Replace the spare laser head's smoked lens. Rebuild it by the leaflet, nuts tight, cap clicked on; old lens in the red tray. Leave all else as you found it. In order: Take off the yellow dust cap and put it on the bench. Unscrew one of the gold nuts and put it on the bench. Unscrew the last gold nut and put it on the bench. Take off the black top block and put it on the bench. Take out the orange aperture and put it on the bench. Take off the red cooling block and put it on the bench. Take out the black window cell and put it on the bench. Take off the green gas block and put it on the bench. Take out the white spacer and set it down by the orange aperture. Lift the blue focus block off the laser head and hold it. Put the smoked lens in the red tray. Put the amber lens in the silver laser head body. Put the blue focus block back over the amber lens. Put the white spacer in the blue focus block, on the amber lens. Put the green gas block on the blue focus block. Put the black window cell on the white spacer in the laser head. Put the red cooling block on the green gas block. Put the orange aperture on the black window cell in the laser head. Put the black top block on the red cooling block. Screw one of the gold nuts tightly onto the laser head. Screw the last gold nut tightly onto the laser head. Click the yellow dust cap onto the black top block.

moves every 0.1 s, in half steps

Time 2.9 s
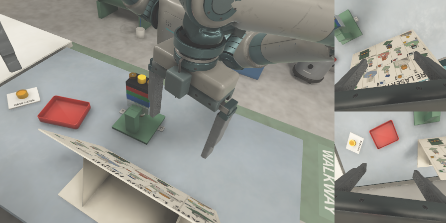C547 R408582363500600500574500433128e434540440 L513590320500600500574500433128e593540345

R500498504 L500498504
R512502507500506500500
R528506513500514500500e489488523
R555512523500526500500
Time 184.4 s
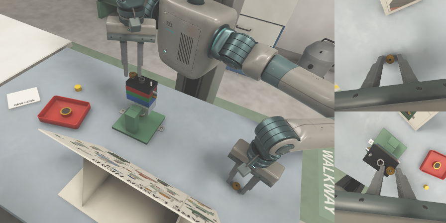C547 R481612393499600500402499483031e427530458 L568662326500600501424500565040e648604352

R499500503500354500500
R500498504500354500500e460566466
R500500504502354499500
R499498503502356499500e473562466
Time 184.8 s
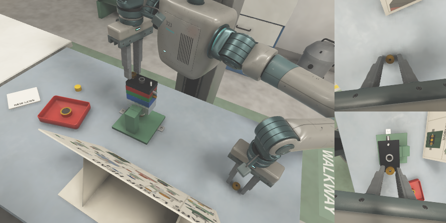C547 R480612393500600500447500415031e420541453 L568662326500600501424500565040e648604352

R501500502500356500500
R501498502500356500500
R500500504500354500500e482562466
R500498504501354502500
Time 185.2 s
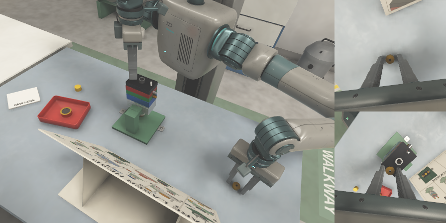C547 R481612393500600500527500404031e415551447 L568662326500600501424500565040e648604352

R500500504501354502500
R502500504500354500500e491560467
R499500503500356500500
R499498503500384500500
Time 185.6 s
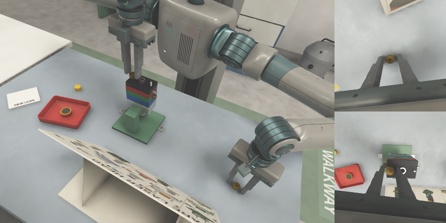C547 R481612393500600500585500447031e413561442 L568662326500600501424500565040e648604352

R499498503500430500469
R502498504501498502500e507472510
R499498503500566500500e511438528
R499498503498614501500
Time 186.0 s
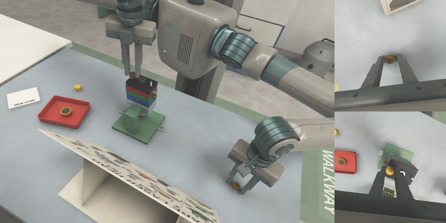C547 R481612393500600500596500472024e414560443 L568662326500600501424500565040e648604352

R499498503500638500500
R499498503500642500500e518438529
R499498503500638500500e517448523
R501498502498636501500
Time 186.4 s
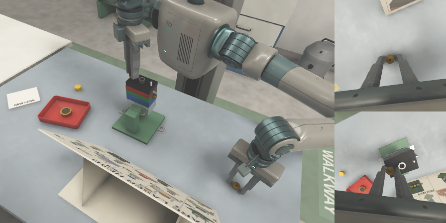C547 R480612393500600500548500412024e416549448 L568662326500600501424500565040e648604352

R501498502498640501500
R501498502500642500500
R501498502500646500500
R501498502500646500500e535442528
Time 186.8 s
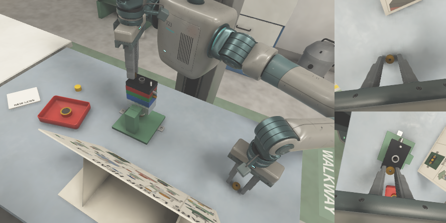C547 R480612393500600500470500405024e420541452 L568662326500600501424500565040e648604352

R501498502500646500500
R501498502500646500500
R501498502498644501500e551436529
R501498502498644501500
